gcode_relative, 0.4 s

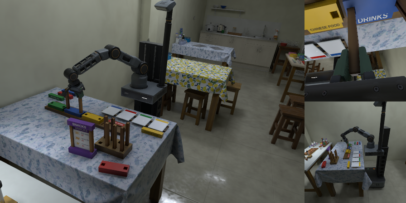R 538 -219 186, -38 -1 -92, 1 -100 0, 17. Base. Camera 1620 807 839, -83 -36 -42, -43 90 8

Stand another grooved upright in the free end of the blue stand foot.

G91 G1 X0.0 Y0.0 Z1.7 A0.0 B0.0 C0.0 S28.4
